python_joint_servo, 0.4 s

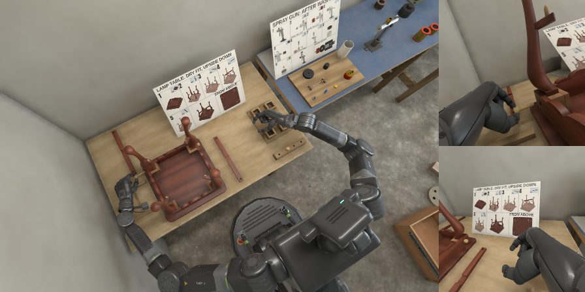R joints 41 45 -32 114 54 -54 59, 533 -121 134, 10 70 -71, 99 -3 10, 20, tips 15 22 124, 15 71 125, 6 43 74, -10 40 66, -21 39 60. L joints 38 58 -26 58 128 -33 -51, 623 502 50, 49 -40 -78, -86 -5 -51, 4, tips 16 -34 124, 16 -60 126, 6 -45 63, -10 -43 56, -22 -42 51. Torso joints 216. Base. Camera 239 257 1181, 27 -16 -95, -50 -87 0
right.servo_j([0.715, 0.779, -0.554, 1.991, 0.949, -0.939, 1.030])
right.gripper.move(0.020)
right.move_thumb(0.015, 0.022, 0.124)
right.move_index(0.015, 0.071, 0.125)
right.move_middle(0.006, 0.043, 0.074)
right.move_ring(-0.010, 0.040, 0.066)
right.move_little(-0.021, 0.039, 0.060)
left.servo_j([0.666, 1.012, -0.452, 1.021, 2.234, -0.584, -0.883])
left.gripper.move(0.004)
left.move_thumb(0.016, -0.034, 0.124)
left.move_index(0.016, -0.060, 0.126)
left.move_middle(0.006, -0.045, 0.063)
left.move_ring(-0.010, -0.043, 0.056)
left.move_little(-0.022, -0.042, 0.051)
torso.move(0.216)
base.move(0.000, 0.000, 0.000)

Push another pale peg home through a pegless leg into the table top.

right.move_middle(0.007, 0.043, 0.074)
left.servo_j([0.665, 1.012, -0.463, 1.029, 2.231, -0.580, -0.854])
left.gripper.move(0.000)
left.move_thumb(0.017, -0.049, 0.119)
left.move_index(0.018, -0.043, 0.120)
left.move_ring(-0.011, -0.042, 0.056)
left.move_little(-0.021, -0.041, 0.051)
